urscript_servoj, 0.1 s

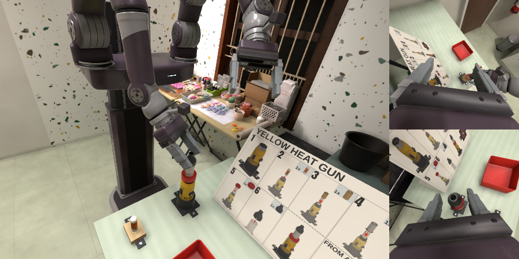R joints -9 18 60 90 150 33 8, 488 -62 1006, 58 36 -73, 53 -85 0, 60. L joints -4 12 24 99 78 25 77, 554 59 1218, 54 -45 -70, -64 -77 0, 94. Torso joints 856. Base. Camera 817 -342 1363, -65 55 -52, 60 80 10
servoj([-0.1540, 0.3208, 1.0463, 1.5723, 2.6213, 0.5731, 0.1479]) # right
rq_move(92) # right
servoj([-0.0769, 0.2112, 0.4205, 1.7223, 1.3557, 0.4349, 1.3462]) # left
rq_move(0) # left
set_torso([0.856])
set_base([0.000, 0.000, 0.0000])

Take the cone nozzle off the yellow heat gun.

servoj([-0.1562, 0.3219, 1.0446, 1.5709, 2.6215, 0.5701, 0.1503]) # right
rq_move(201) # right
servoj([-0.0766, 0.2130, 0.4197, 1.7212, 1.3544, 0.4354, 1.3474]) # left
set_base([0.000, 0.000, -0.0004])
